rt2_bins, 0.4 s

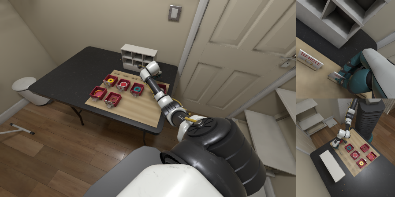R 547 -532 788, 0 -1 -100, 53 -85 1, 0, tips 15 39 125, 24 52 126, 6 53 125, -10 40 66, -21 39 60. Base. Head -40 49. Camera 87 -55 1387, 44 -42 -79, -64 -77 5

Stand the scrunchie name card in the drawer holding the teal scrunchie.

0 128 128 129 128 128 128 255 129 130 128 128 127 127 128 127 127 128 128 125 129 129 125 128 128 128 128 128
